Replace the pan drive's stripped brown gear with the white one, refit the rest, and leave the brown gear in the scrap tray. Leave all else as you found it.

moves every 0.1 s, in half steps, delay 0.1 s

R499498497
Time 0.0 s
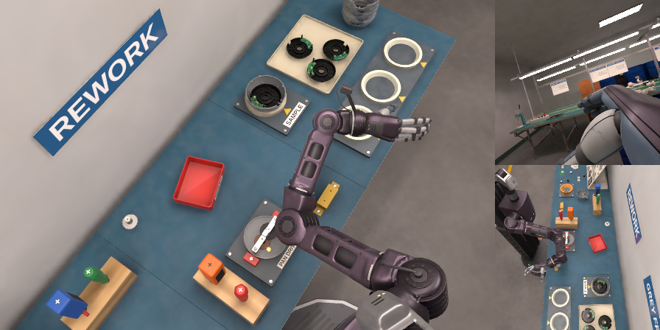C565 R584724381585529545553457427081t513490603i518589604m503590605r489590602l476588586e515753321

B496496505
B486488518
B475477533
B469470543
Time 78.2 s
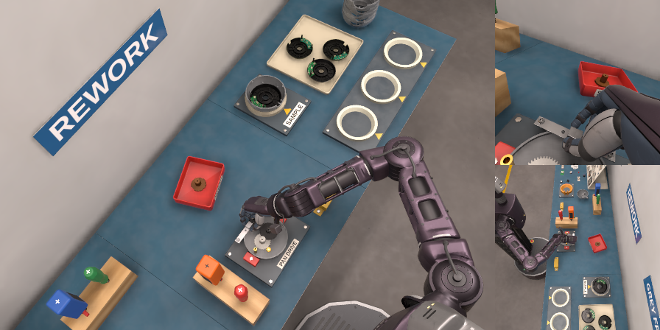C565 R484782332473590465421500561005t513526604i513552605m505536562r492534556l482533550e578733355

Rt500502499i500497499
Rt501506498i501493497m500500499r500500499l501500499
Rt501511496i502489495m500500497r500500497l501500498
Rt501512496
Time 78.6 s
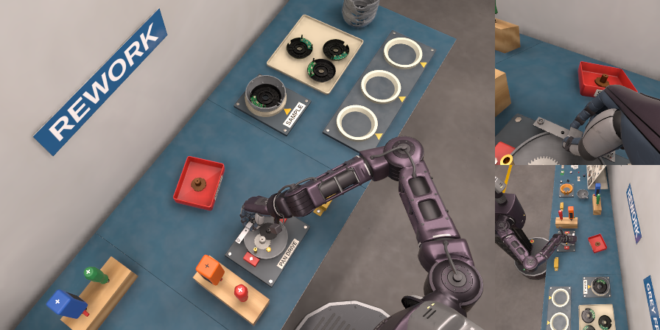C565 R484782332473590465421500561004t513527604i513550605m505536562r492534555l482533550e578733355

Rm500500497l500500498
Rm500500497r500500498l500500498
Rr500500498
Rm500500497r500500498l501500498
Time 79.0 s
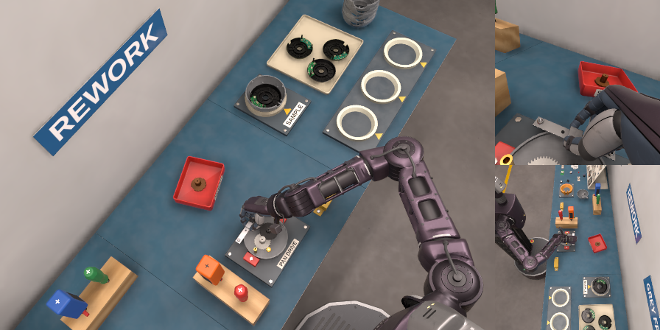C565 R484782332473590465421500561003t513528604i514549605m505536558r492534552l482533547e578733355

hold
Rm500500497r500500498l500500498
hold
R501498498
Rt502511497m500501499r500501498l500501499
hold
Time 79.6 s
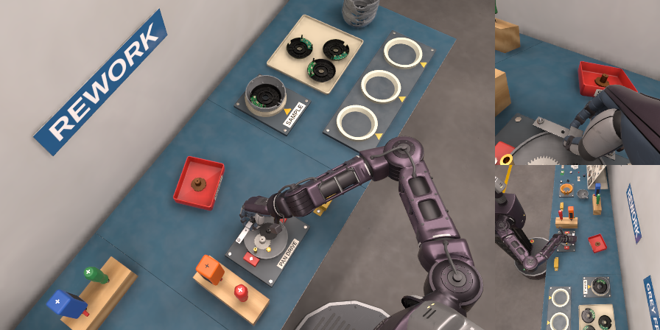C565 R485782332473590465421500561003t513528604i514550605m505537554r492533549l482533544e578733355

R498498499
hold
hold
R500496497
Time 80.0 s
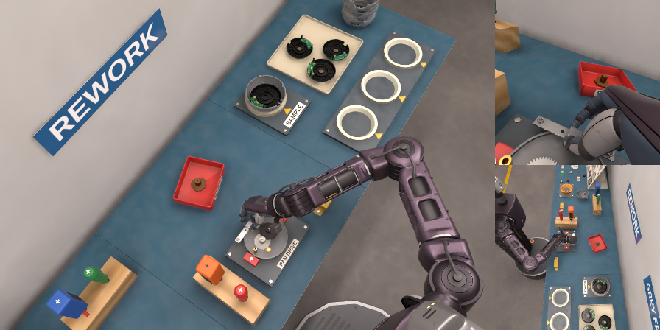C565 R484782332473590465421500561003t513528604i514550605m505537553r492534548l482534544e578732355

R501492498
R501486498
R500480497
R500474497
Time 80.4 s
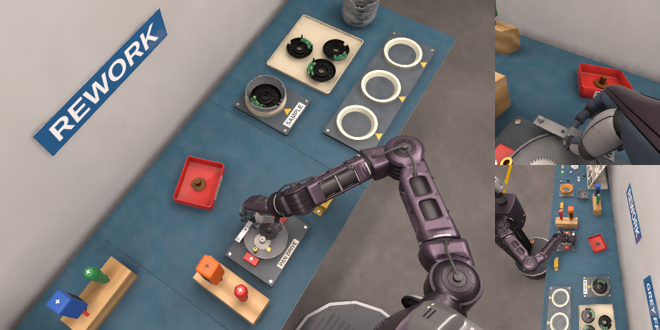C565 R484780332473590465421500561003t513528604i514550605m505537553r492534548l482534544e578732355

R500468497
R502464497
R509468492
R514474488501498498500
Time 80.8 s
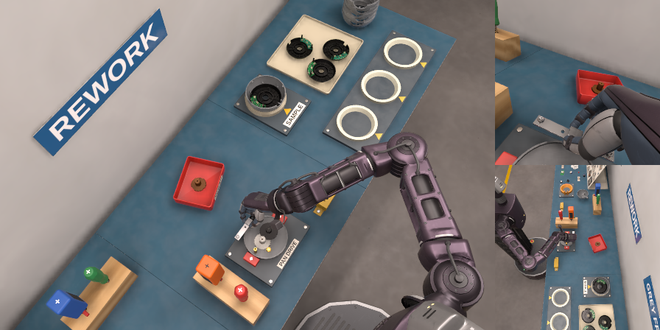C565 R485773332473590465421500561003t513528604i514550605m505537553r492534548l482534544e579729356

R522484481
R527492478502498497500
R531498476502498497500
R531500476501498496500
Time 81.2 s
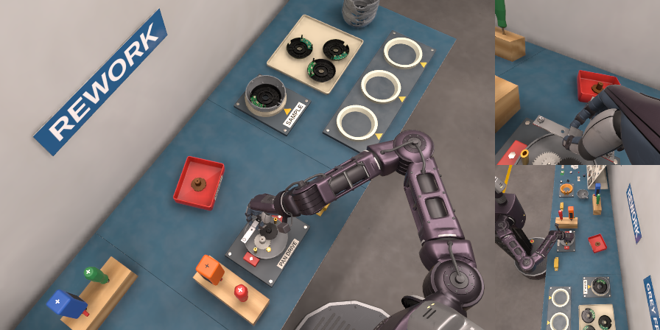C565 R490770328475591466420501560003t513528604i514550605m505537553r492534548l482534544e582727356

R527504478
R523506480
R514504485
hold
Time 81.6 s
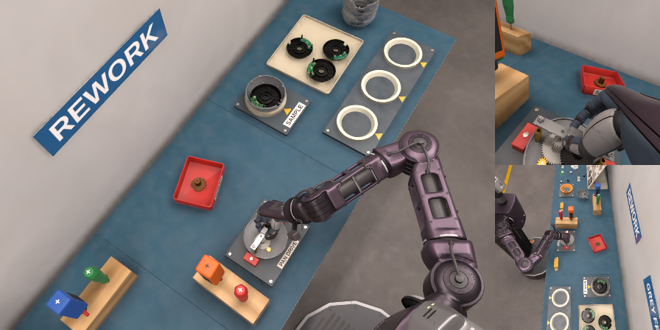C565 R495771324477591466420502560003t513528604i514550605m505537553r492534548l482534544e585728356

hold
hold
R500504500502496497500
R500506500504494495500
R498506499
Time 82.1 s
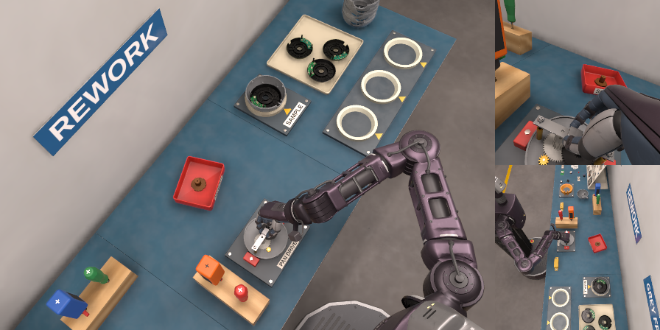C565 R496772324478591466419502559003t513528604i514550605m505537553r492534548l482534544e585728356

R498506496
R500506497
R500504497
hold
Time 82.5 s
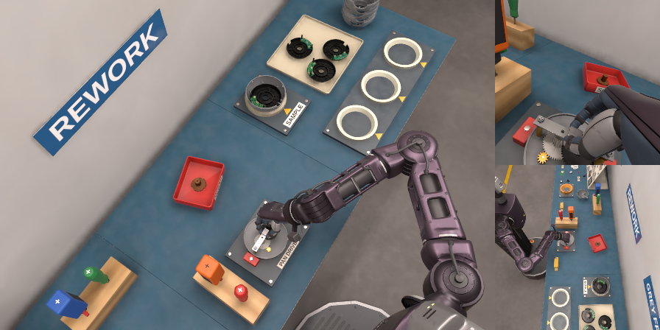C565 R495773324480592467418503558003t513528604i514550605m505537553r492534548l482534544e584728356

hold
hold
R500500497500502500500
R500502497
R500504497500502500500
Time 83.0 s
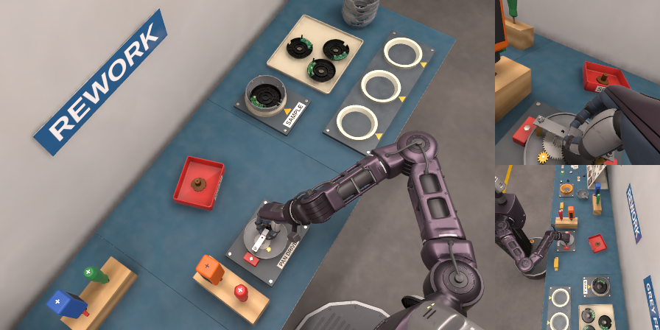C565 R495774324479592467419503558003t513528604i514550605m505537553r492534548l482534544e584728356

R501504498
R501504498
R500504497
R500504497
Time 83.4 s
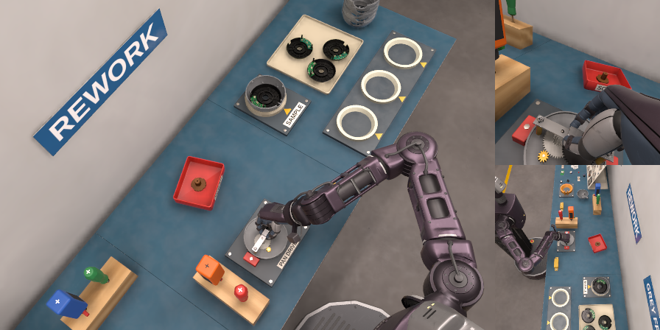C565 R496775324479592467419503559003t513528604i514550605m505537553r492534548l482534544e584729356

hold
hold
hold
Rt501506499i500495499
Rt499500500i500499500
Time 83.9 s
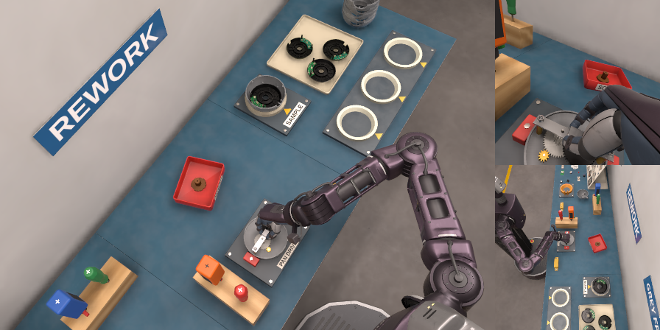C565 R496775324479592467419503559003t513528604i514550605m505537553r492534548l482534544e584729356

Rt500498500i500502500
Rt500496500i500504500
Rt500494500i500507500m500500502r500500502l500500501
Rt500494500m500499504
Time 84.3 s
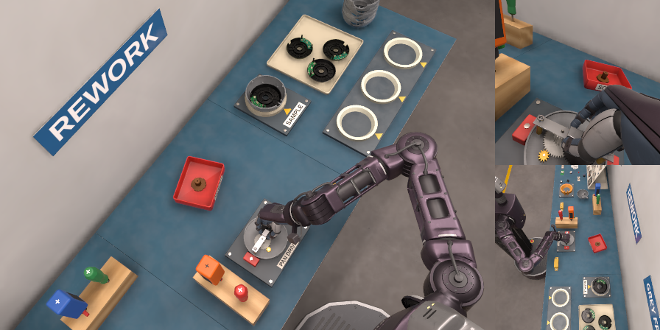C565 R496775324479592467419503559008t513524604i514553605m505537553r492534548l482534544e584729356

Ri499504500m500500505r500500504l500499504
Rt500499500m500500505
R498488499m500500505l500500503
R498466499m500500502r500500502l500500501
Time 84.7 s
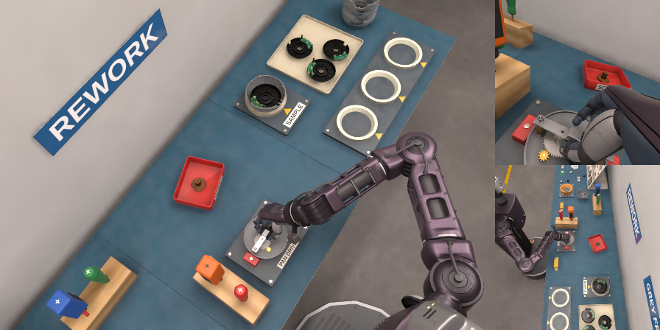C565 R496775324479592467419503559015t513520604i513558605m505537559r492534552l482533547e584729356

R496452495499500502500t500491500i500509500m500500502l500500501
R490450490495500504500r500500502l500500501
R478460483488500509500
R462470474481502515500r500500502l501499502
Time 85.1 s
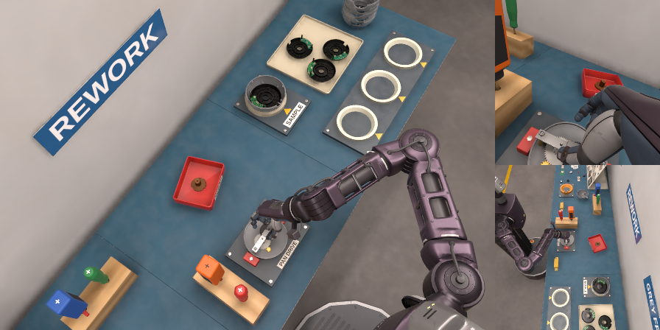C565 R494766323477591464419503559026t513513605i513566605m505537562r492534554l481534549e584726356

R453480466476502522500l501499501
R450482464472502524500e478522496
R448482463472502524500e478526496
R448482463472502524500e475532493
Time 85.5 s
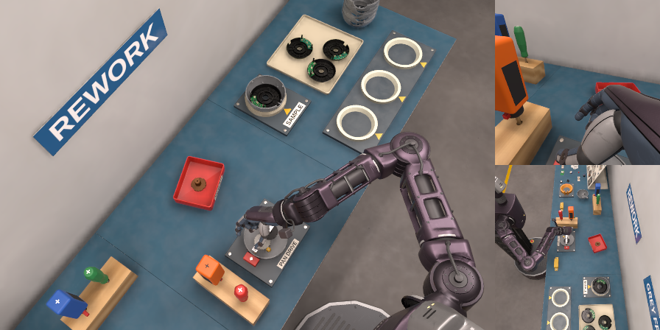C565 R484761316464578449420502559028t513511604i513567605m505537562r492534556l482533550e580729356

R448484460472502524500e470538490
R448484463472504524500
R459486468477502520500
R479492484
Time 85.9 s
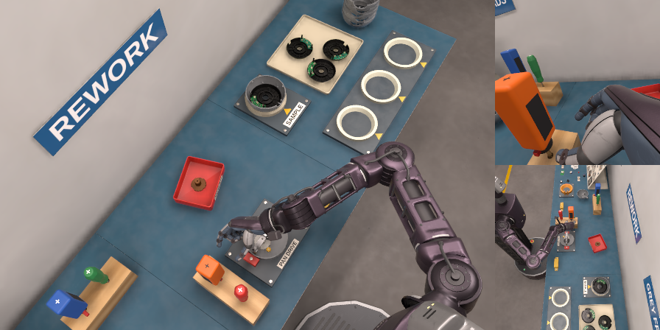C565 R472757308451559436420501561028t513511604i513567605m505537562r492534556l482533550e573736353

hold
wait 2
R500500497t500499500i500501500m500500501
Rt499495501i501507501m499501510r500499504l500500501
Rt500487501i503514501m499508527r499500519l501498512
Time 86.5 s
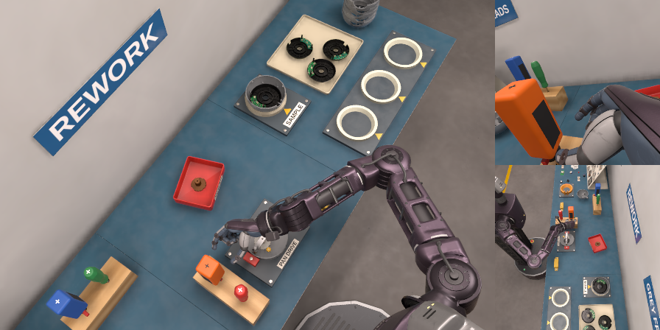C565 R471756307450556434420500561029t513511604i513568605m505537562r492534556l482533550e571739353

Rt500482499i504517499m498532539r497522542l499508532
Rt500485497i503512498m499550530r497549541l495536538
Rt500491498i502508498m499537515r499549524l493552523
Rm500521501l496542504
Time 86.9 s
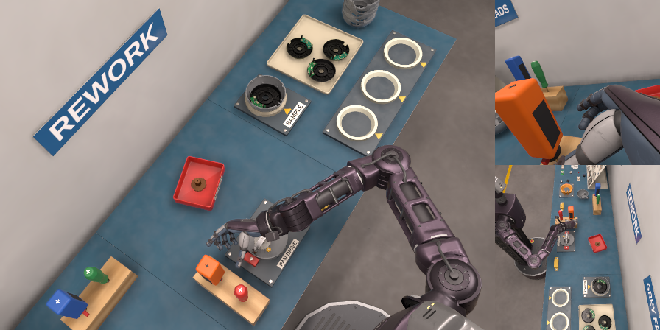C565 R471756307450556434420500561069t513494604i516585605m504566604r489554599l481542584e571739353

Rm500509499r501515498l499521495
Rm500506499r500508498l500509495
Rt500501500i500499500m500499500r500503499l500503499
R493504490499496502500t500511501i500489501m500495500r500496500l500496502
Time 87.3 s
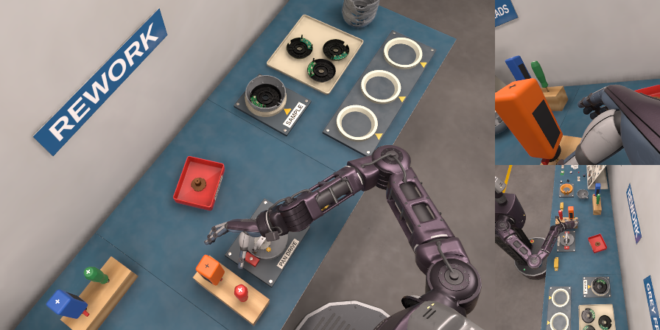C565 R471756307450556434420500561081t513489603i517590604m503588605r490588603l477585587e571739353

R480510477495488504500t500509501i500492501m500495500l500496502
R473516469494484505500t500507500i500493500m500495500r500496500
R473516469494486505500t500502500m500495500r500496500l500498501
R477514470495492504500t500505500i500497500m500498500r500495500
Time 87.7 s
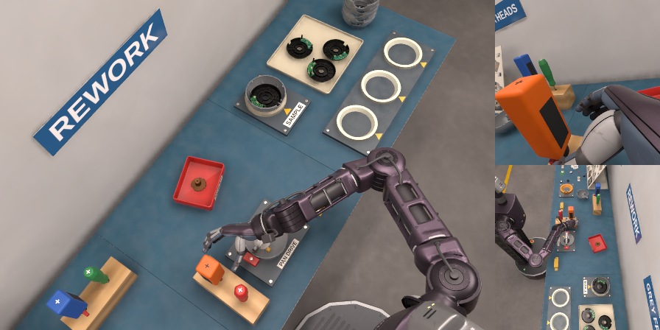C565 R467758303454553429416500555070t513499604i517580605m503583605r490584602l477582589e568740351

R480512470495498504500t500501500i501500500m500498500
R483510469495500504500t500499500
R485512471495500504500t500498500i500501500
R488508476496500502500m500499500
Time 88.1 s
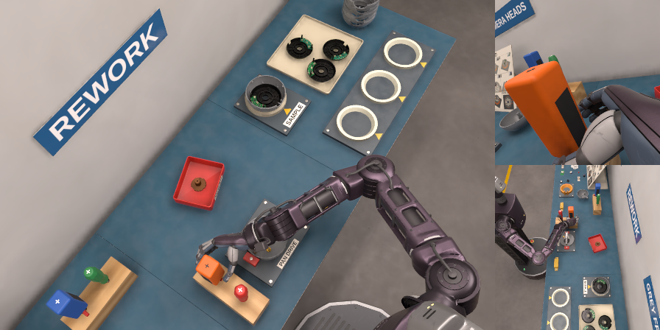C565 R463761298455549425414500552065t513501604i518578605m503580605r490579602l477580590e563745349

hold
hold
Rt500502500i500498500m500499500l500499500
Rt500513500i500487500m500488500r500489500l500489502
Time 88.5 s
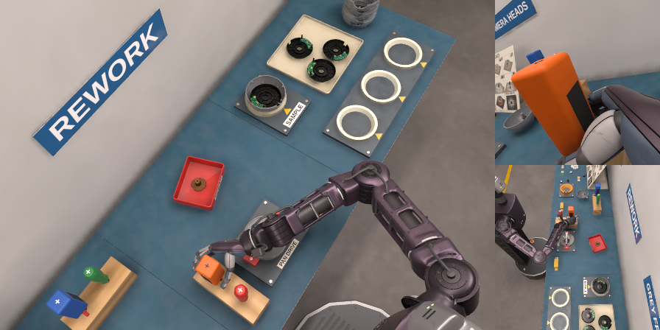C565 R462762295454547424414500552066t513500604i518579605m503579605r490579602l477580590e561747347

Rt500513500i500487500m500488500l500491502
Rt500512500i500487500m500488500r500489500l500485501
Rt499500500i500499500m500498500r500493500l500494500
R501500498t501514498i500496499m500499499r500498499
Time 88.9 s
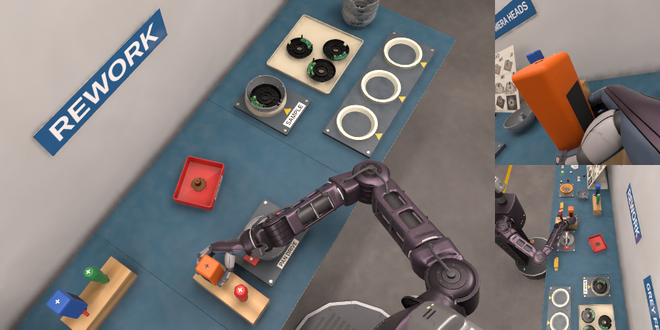C565 R462762295454547424414500552044t513510604i518565605m504567605r490570603l477568592e561747347

Rt502528494i500490498m500497499r500496499
Rt503537489i500484497m500493498r500495499
Rt502534490
Rt503536487i499479495m500490498l500495500
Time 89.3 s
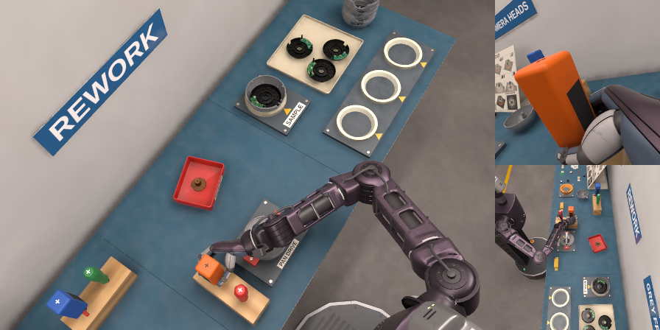C565 R462762294454547424414500552037t513514604i518563605m503564604r490570602l477566592e561747347

R497500500r500495500l500494500
R498500499i499478494
Ri500479494r500496500
Rt502533489i500480495m500491498
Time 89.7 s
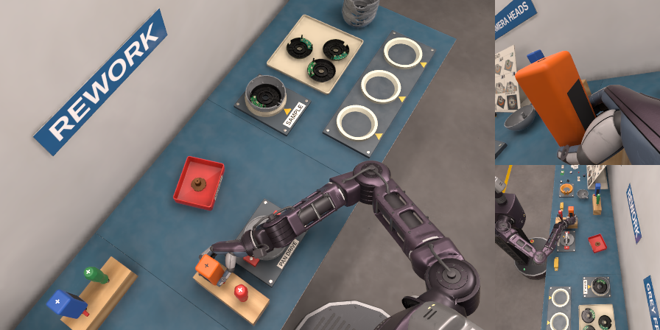C565 R462762294454547424414500552036t513515604i517563605m503563605r490563602l477560592e562748347

R500500497t502531490i500481495m500492498
Rt502529491i499483496m501493498
R502500497t501527492i499484496
Rt501525494i500485497m501494499
Rt501524494i500485497r500497500
R502500497
Rt501523494
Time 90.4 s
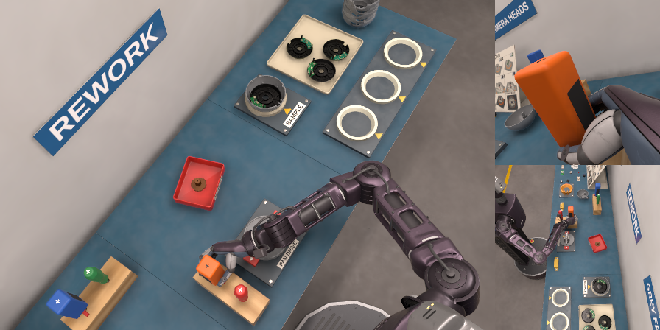C565 R463762294454547425414500552037t513514605i518563605m504564605r490563602l477560592e562748347

R501500496t502525493
R501500496t502527492i499483496m500492498r500496499
Rt503529491i499482495
Rt503530491
Rt503529492i499482496
Rt501514498i500492499m500496499r500498500
Rt500499500i500501500m500501500r500501500
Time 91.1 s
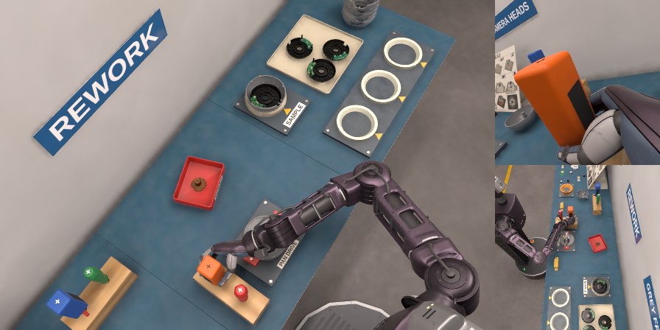C565 R463762294454547425414500552037t513515605i517563605m504564605r490564602l477560592e562748347

Rt500498500i500502500m500503500r500503500l500503500
Rt500496500i500504500m500504500r500505500l500505500
Rt500494500i500506500m500506500r500506500l500511500
Rt500496500m500503500r500503500
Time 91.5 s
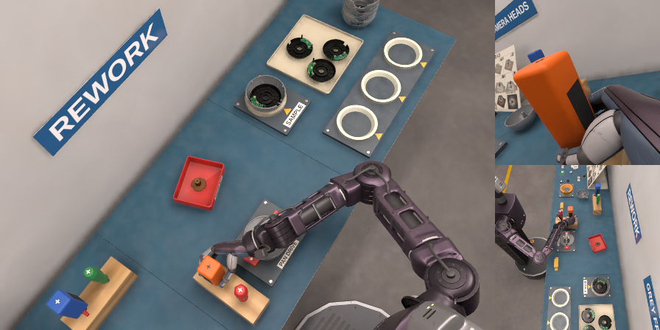C565 R463762294454547425414500552044t513511605i518567605m504567605r490568602l476564592e562748347

Rt500499500i500501500
hold
R498488496508500496500t500501500
R496472495519500489500
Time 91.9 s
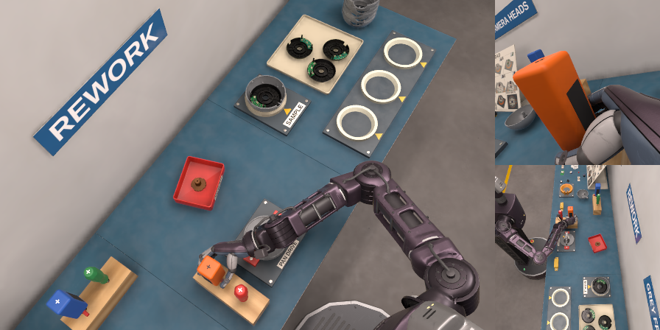C565 R463762294455548425414500552049t513508605i518570605m504570605r490570602l476571592e562748347

R495460494527500485500
R495456494529500482500
R496468495521500486500
R500484497
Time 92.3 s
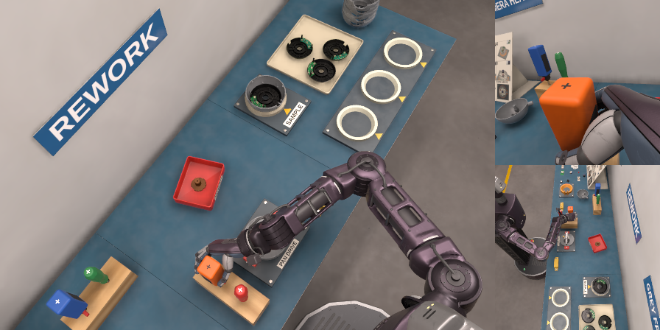C565 R462755294461565435415500552048t513509605i518569605m504570605r490570602l476571592e556737348

R500496497503500500500
R500498497t500501500i500499500m500499500r500499500l500499500
R500498497t500510500i500495500m500490500r500495500l500494500
Rm500493500
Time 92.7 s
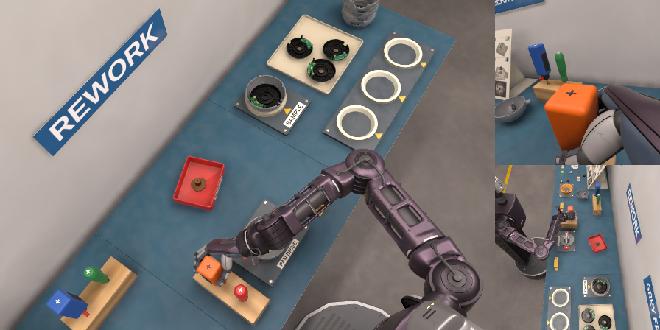C565 R462754294461567436415500552047t513510605i518569605m504569605r490569602l477570592e554734348

Rt500504500i500495500m500495500r500495500l500495500
Rt500501500i500499500m500498500r500493500l500495500
Rt501511498i500495499m500496499
Rt502522495i500491498m500494498r500498499
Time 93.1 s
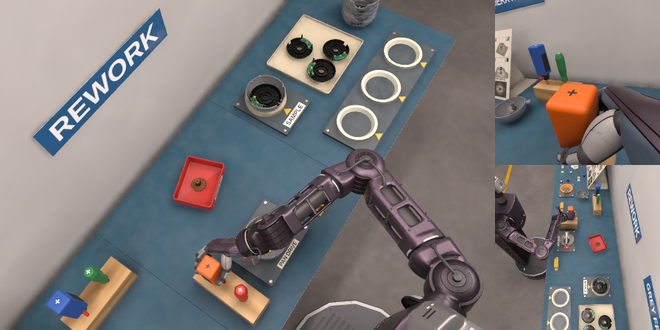C565 R462753294461567436415500552040t513512605i518565605m504564606r490563603l476563592e554734348

Rt502528492i499488498m500493498r500496499
Rr500496499l501498500
Ri500487498m500491498r500497499
Ri500486498
hold
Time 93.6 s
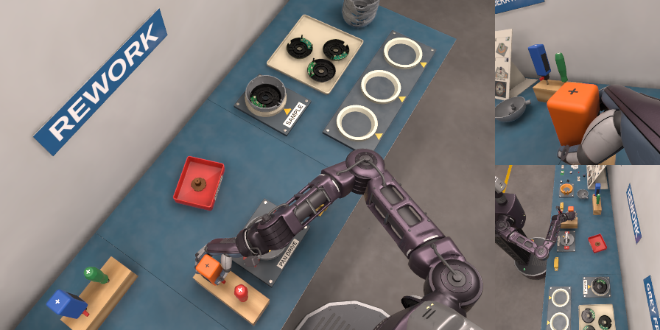C565 R462754294461567436415500552037t513515605i518564605m503564605r489563602l477562592e554734348

hold
R500470497
R500442497
R498426496
R500426497
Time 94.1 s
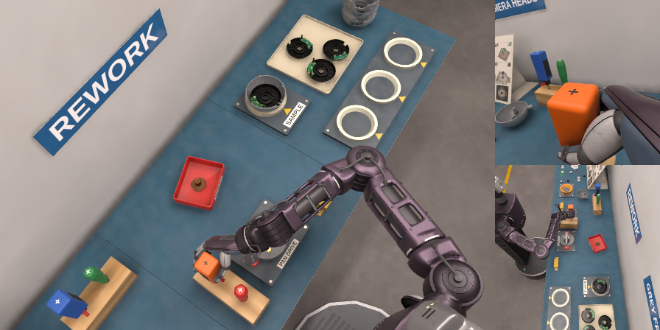C565 R462746294461567436415500552037t513515605i518564606m503564605r489563602l477562592e554731348

R509432502
R524442511
R551460529
R575476547500496500500t500526493i500486497r501497500l500498500
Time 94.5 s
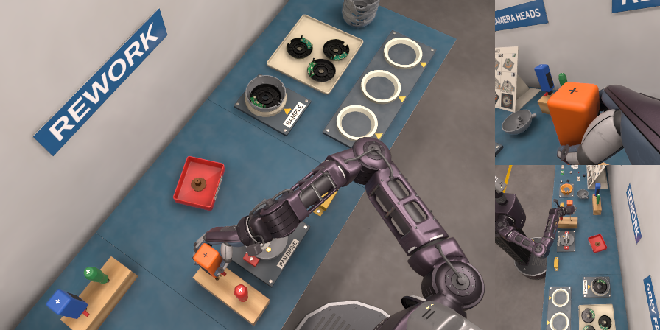C565 R465733296461567436415500552036t514515604i518564606m503564605r489563602l477562592e554722350

R581492559500490500500
R575496567500484500500
R568500569499478502500
R562500570500474503500
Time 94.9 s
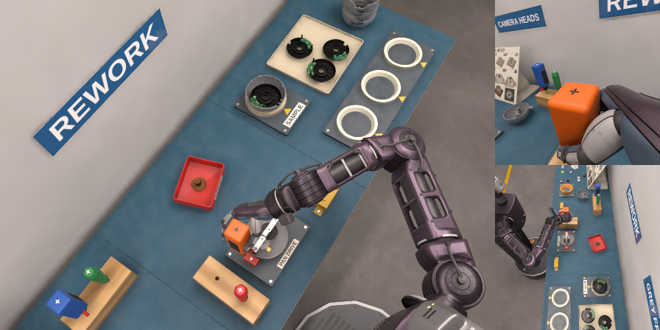C565 R481731309466567433411500545036t514515605i518564605m503564605r490563602l476561592e573722355

R561502575500474503500
R561500575499474502500t499526492l501498500
R561500572499476502500
R556502565500476503500
